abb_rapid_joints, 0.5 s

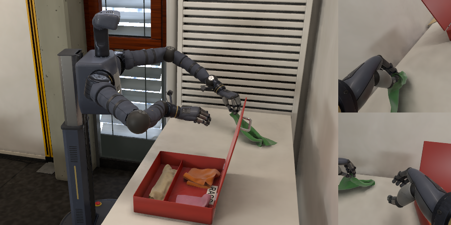R joints 77 51 -100 130 -5 -73 130, 550 -120 994, 60 40 -69, 80 -37 47, 40, tips 15 19 124, 21 74 125, 4 74 125, -13 75 122, -28 77 109. L joints 94 33 -116 72 -26 9 125, 720 93 953, 31 -32 -90, -65 62 -44, 0, tips 15 -43 123, 20 -54 126, 4 -53 125, -12 -48 122, -27 -50 109. Torso joints 682. Base. Camera 482 -1881 1747, -5 92 -38, 100 6 0
T_ROB_R: MoveAbsJ [77.2,51.5,-99.6,130.4,-5.3,-73.4,129.9], vmax, fine, tool0;
T_ROB_R: g_MoveTo 39.9;
T_ROB_R: Set_thumb [14.8,19.2,124.2];
T_ROB_R: Set_index [21.0,74.0,125.2];
T_ROB_R: Set_middle [4.0,74.2,125.2];
T_ROB_R: Set_ring [-12.8,74.8,121.9];
T_ROB_R: Set_little [-27.9,76.7,109.4];
T_ROB_L: MoveAbsJ [93.7,32.5,-115.9,72.0,-26.2,8.7,125.1], vmax, fine, tool0;
T_ROB_L: g_MoveTo 0.0;
T_ROB_L: Set_thumb [14.8,-42.6,122.9];
T_ROB_L: Set_index [20.5,-54.1,125.9];
T_ROB_L: Set_middle [3.9,-53.2,125.0];
T_ROB_L: Set_ring [-12.4,-47.9,121.8];
T_ROB_L: Set_little [-27.4,-49.6,109.2];
Set_torso [681.8];
Set_base [0.0,0.0,0.0];

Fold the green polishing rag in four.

T_ROB_R: MoveAbsJ [68.3,45.4,-97.1,131.5,-16.9,-88.1,142.9], vmax, fine, tool0;
T_ROB_R: g_MoveTo 39.7;
T_ROB_R: Set_thumb [14.9,19.1,124.2];
T_ROB_R: Set_little [-27.8,76.8,109.4];
T_ROB_L: MoveAbsJ [111.6,30.9,-133.2,87.5,-15.2,-10.6,134.9], vmax, fine, tool0;
T_ROB_L: Set_thumb [16.8,-56.9,117.2];
T_ROB_L: Set_index [19.7,-41.3,120.8];
T_ROB_L: Set_middle [4.3,-48.6,122.9];
T_ROB_L: Set_ring [-12.4,-47.0,121.8];
T_ROB_L: Set_little [-27.3,-49.2,109.2];
